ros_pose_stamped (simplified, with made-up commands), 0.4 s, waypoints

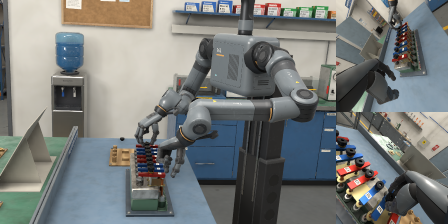R 432 -123 178, 0 -2 -100, 99 -12 0, 25, tips 16 26 124, 25 68 125, 6 68 125, -13 41 59. L 538 299 217, 17 4 -98, -25 97 0, 13, tips 16 -26 123, 25 -67 125, 6 -43 74, -13 -40 67. Base. Camera 1129 1417 719, -44 -87 -23, -89 45 5
right_pose: {position: {x: 0.4320, y: -0.1231, z: 0.1777}, orientation: {x: 0.748, y: 0.664, z: -0.005, w: 0.007}}
right_gripper: {position: 0.0253}
right_thumb: {thumb_x: 0.0162, thumb_y: 0.0260, thumb_z: 0.1236}
right_index: {index_x: 0.0254, index_y: 0.0681, index_z: 0.1248}
right_middle: {middle_x: 0.0056, middle_y: 0.0676, middle_z: 0.1247}
right_ring: {ring_x: -0.0133, ring_y: 0.0410, ring_z: 0.0590}
left_pose: {position: {x: 0.5381, y: 0.2993, z: 0.2174}, orientation: {x: -0.126, y: 0.988, z: 0.010, w: 0.088}}
left_gripper: {position: 0.0126}
left_thumb: {thumb_x: 0.0163, thumb_y: -0.0261, thumb_z: 0.1235}
left_index: {index_x: 0.0253, index_y: -0.0670, index_z: 0.1247}
left_middle: {middle_x: 0.0056, middle_y: -0.0433, middle_z: 0.0743}
left_ring: {ring_x: -0.0131, ring_y: -0.0401, ring_z: 0.0665}
base: {forward: 0.0000, left: 0.0000, turn_left: 0.000}

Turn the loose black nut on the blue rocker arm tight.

right_pose: {position: {x: 0.4325, y: -0.1240, z: 0.1779}, orientation: {x: 0.432, y: 0.902, z: -0.002, w: 0.003}}
right_gripper: {position: 0.0256}
right_thumb: {thumb_x: 0.0166, thumb_y: 0.0256, thumb_z: 0.1237}
right_index: {index_x: 0.0251, index_y: 0.0676, index_z: 0.1249}
right_middle: {middle_x: 0.0056, middle_y: 0.0668, middle_z: 0.1247}
right_ring: {ring_x: -0.0132, ring_y: 0.0402, ring_z: 0.0666}
left_pose: {position: {x: 0.5385, y: 0.2998, z: 0.2168}, orientation: {x: -0.126, y: 0.988, z: 0.010, w: 0.087}}
left_gripper: {position: 0.0129}
left_thumb: {thumb_x: 0.0164, thumb_y: -0.0261, thumb_z: 0.1235}
left_index: {index_x: 0.0252, index_y: -0.0666, index_z: 0.1247}
left_middle: {middle_x: 0.0056, middle_y: -0.0433, middle_z: 0.0745}
left_ring: {ring_x: -0.0132, ring_y: -0.0404, ring_z: 0.0662}
